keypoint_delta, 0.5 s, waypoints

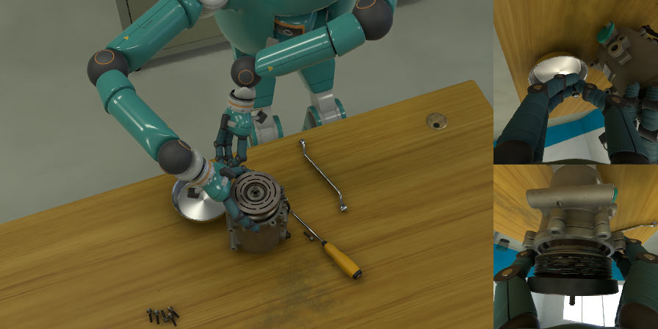R -55 1576 945, 66 75 -3, -3 7 100, 111, tips 0 -66 146, 12 66 147, -12 60 147. L -112 1616 1073, -21 84 -51, 58 -31 -76, 0, tips 0 7 145, 12 -3 145, -12 -8 147. Camera 1729, -4 83 55, 100 4 0

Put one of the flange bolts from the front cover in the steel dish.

R500500501499500514500499484t500531502i500484504m500478501 L447551469500501500500501500t500492496i500505498m500510496
